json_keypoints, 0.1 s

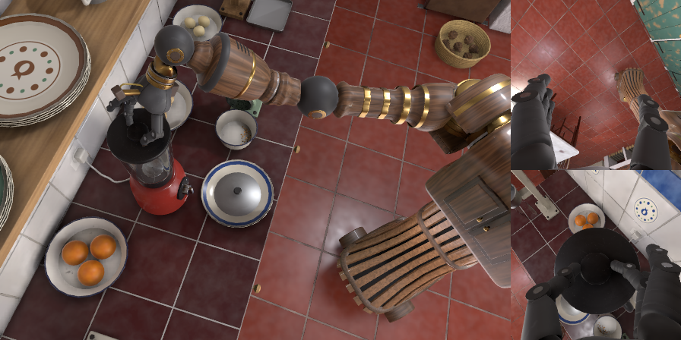R 776 -552 385, 55 10 -83, 17 -99 0, 45, tips 0 -32 144, 23 80 144, 0 30 146, -23 79 144. L 426 601 530, 0 0 -100, 0 -100 0, 126, tips 0 76 145, 23 -74 147, 0 -74 147, -23 -74 147. Camera 793 -50 1195, -24 -33 -91, -88 47 6
{"right": {"points": [710.1, -564.0, 485.1, 770.2, -520.6, 385.4, 781.1, -584.2, 385.2], "thumb": [0.0, -32.3, 144.0], "index": [23.0, 79.9, 144.5], "middle": [0.0, 29.9, 145.9], "ring": [-23.0, 78.6, 144.5]}, "left": {"points": [425.8, 601.1, 650.4, 425.7, 528.1, 530.4, 425.8, 674.2, 530.4], "thumb": [0.0, 75.8, 144.9], "index": [23.0, -74.1, 146.5], "middle": [0.0, -74.1, 146.5], "ring": [-23.0, -74.1, 146.5]}}

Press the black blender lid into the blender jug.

{"right": {"points": [710.1, -563.6, 486.3, 771.6, -527.6, 386.7, 780.1, -576.4, 386.5], "thumb": [0.0, -5.2, 135.5], "index": [23.0, 79.6, 144.6], "middle": [0.0, -9.3, 129.8], "ring": [-23.0, 77.7, 144.9]}, "left": {"points": [424.8, 601.3, 650.0, 425.0, 528.3, 530.0, 424.7, 674.4, 530.0]}}
